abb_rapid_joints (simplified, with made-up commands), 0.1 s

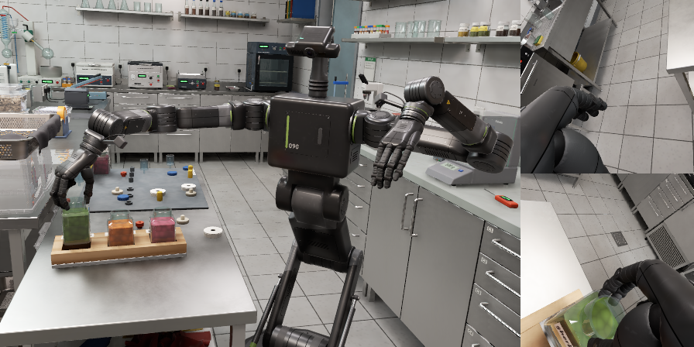R joints 87 46 -79 60 -116 64 -149, 657 -413 165, -2 -3 -100, 97 -25 -1, 44, tips 14 17 124, 25 75 125, 7 76 126, -11 43 56, -22 42 51. L joints 74 77 -40 118 87 -87 25, 401 338 305, 0 0 -100, -97 25 0, 96, tips 15 12 123, 21 -106 124, 4 -106 125, -13 -107 122, -28 -104 102. Torso joints 332. Base. Camera 1480 538 585, -86 -43 -26, -46 89 5
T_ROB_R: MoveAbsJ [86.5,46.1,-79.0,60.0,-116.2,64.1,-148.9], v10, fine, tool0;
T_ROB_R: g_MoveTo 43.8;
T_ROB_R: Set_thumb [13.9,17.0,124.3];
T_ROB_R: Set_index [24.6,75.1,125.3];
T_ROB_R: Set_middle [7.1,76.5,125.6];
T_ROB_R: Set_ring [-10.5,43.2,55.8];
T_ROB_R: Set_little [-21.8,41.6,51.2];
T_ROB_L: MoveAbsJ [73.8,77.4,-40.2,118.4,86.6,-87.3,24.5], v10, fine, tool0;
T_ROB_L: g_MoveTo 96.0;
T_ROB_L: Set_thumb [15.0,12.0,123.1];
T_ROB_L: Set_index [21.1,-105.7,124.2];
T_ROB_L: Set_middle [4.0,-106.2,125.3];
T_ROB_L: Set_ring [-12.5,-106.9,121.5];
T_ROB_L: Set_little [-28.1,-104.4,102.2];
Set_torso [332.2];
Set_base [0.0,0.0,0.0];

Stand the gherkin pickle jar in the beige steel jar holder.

T_ROB_R: MoveAbsJ [86.5,45.9,-79.0,59.5,-116.5,64.4,-147.6], v30, fine, tool0;
T_ROB_R: g_MoveTo 28.9;
T_ROB_R: Set_thumb [20.0,62.1,106.3];
T_ROB_R: Set_index [21.0,51.5,119.0];
T_ROB_R: Set_middle [5.6,51.7,116.1];
T_ROB_R: Set_ring [-10.6,43.0,55.6];
T_ROB_R: Set_little [-21.2,41.1,52.0];
T_ROB_L: MoveAbsJ [73.7,77.5,-40.2,118.4,86.6,-87.3,24.5], v10, fine, tool0;
Set_base [0.0,-0.1,0.0];
